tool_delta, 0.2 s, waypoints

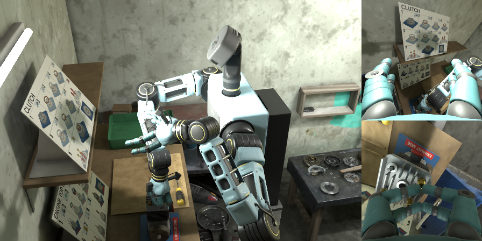R -120 1098 1069, -8 100 -5, 52 0 -85, 1, tips 19 -9 108, 19 8 108, -19 5 108, -19 -6 108. L -137 666 953, -82 32 47, 41 -24 88, 112, tips 19 66 131, 19 -66 131, -19 -66 131, -19 66 131. Base. Camera 1305, -2 55 83, 100 3 0

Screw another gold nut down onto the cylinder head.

R506486501507500578499t500506496i500491494m500492494r500508494 L500501500500500500500 B500500500
